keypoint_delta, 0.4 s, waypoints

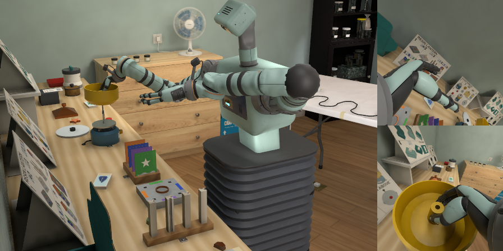R -410 544 1967, -56 82 -14, -25 0 97, 26, tips 13 19 104, 19 57 105, 4 58 105. L -114 369 1358, -64 5 76, 71 -33 62, 81, tips 13 10 103, 18 -89 104, 3 -89 105. Base. Camera 783, -1 34 94, 100 2 0

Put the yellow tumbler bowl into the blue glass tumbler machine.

R494549496509508515516509487t503524493i499485495m500491497 L500500500 B500500500
